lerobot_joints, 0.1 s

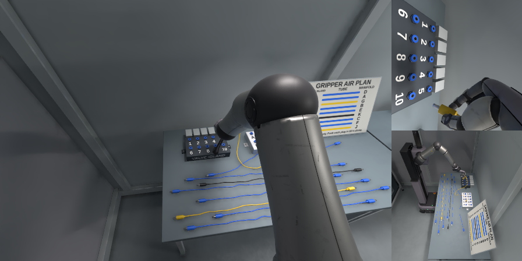R joints 131 -3 -1 99 38 18 -76, 604 -199 157, 22 -55 -80, 91 40 -3, 3, tips 14 28 104, 13 49 106, 6 38 53, -8 36 47. Torso joints 824. Base. Camera 132 -10 678, 69 -7 -72, -11 -99 0
{"j1.pos": 131.4, "j2.pos": -2.8, "j3.pos": -0.6, "j4.pos": 98.8, "j5.pos": 38.1, "j6.pos": 18.4, "j7.pos": -75.8, "grip.pos": 3, "thumb_x.pos": 13.6, "thumb_y.pos": 28.1, "thumb_z.pos": 104.4, "index_x.pos": 13.1, "index_y.pos": 49.2, "index_z.pos": 105.6, "middle_x.pos": 5.5, "middle_y.pos": 37.5, "middle_z.pos": 53.4, "ring_x.pos": -8.3, "ring_y.pos": 35.8, "ring_z.pos": 47.1, "t1.pos": 823.8, "forward.pos": 0.0, "left.pos": 0.0, "turn_left.pos": 0.0}

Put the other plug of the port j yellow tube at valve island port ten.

{"j1.pos": 120.9, "j2.pos": -6.5, "j3.pos": -1.2, "j4.pos": 92.7, "j5.pos": 39.9, "j6.pos": 28.8, "j7.pos": -75.7, "grip.pos": 0, "thumb_x.pos": 14.6, "thumb_y.pos": 40.8, "thumb_z.pos": 100.2, "index_x.pos": 15.1, "index_y.pos": 36.4, "index_z.pos": 100.6, "middle_x.pos": 5.5, "middle_y.pos": 37.5, "middle_z.pos": 53.3, "ring_x.pos": -8.3, "ring_y.pos": 35.9, "ring_z.pos": 47.0, "t1.pos": 823.8, "forward.pos": 0.0, "left.pos": -0.1, "turn_left.pos": 0.0}
